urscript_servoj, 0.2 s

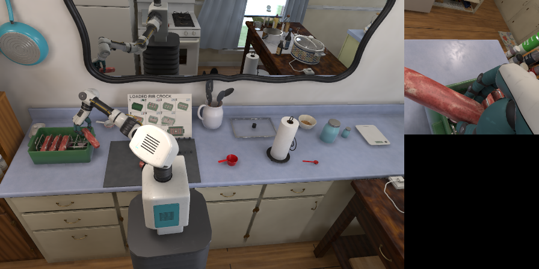R joints 42 64 58 79 -100 -62, 410 -630 202, -5 -2 -100, 77 64 -5, 28, tips 16 25 124, 23 68 125, 6 68 125, -10 43 56, -22 41 51. Torso joints 446. Base. Camera 18 665 1312, -17 -73 -66, -98 16 7
servoj([0.7382, 1.1178, 1.0071, 1.3816, -1.7438, -1.0738])
rq_move(180)
set_thumb([0.016, 0.025, 0.124])
set_index([0.023, 0.068, 0.125])
set_middle([0.006, 0.068, 0.125])
set_ring([-0.010, 0.043, 0.056])
set_little([-0.022, 0.041, 0.051])
set_torso([0.446])
set_base([0.000, 0.000, 0.0000])

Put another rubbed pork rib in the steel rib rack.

servoj([0.7351, 1.1218, 1.0117, 1.3873, -1.7459, -1.0699])
rq_move(219)
set_thumb([0.020, 0.060, 0.110])
set_index([0.021, 0.048, 0.118])
set_middle([0.006, 0.053, 0.119])
set_little([-0.021, 0.042, 0.051])
set_base([0.036, -0.007, -0.0213])
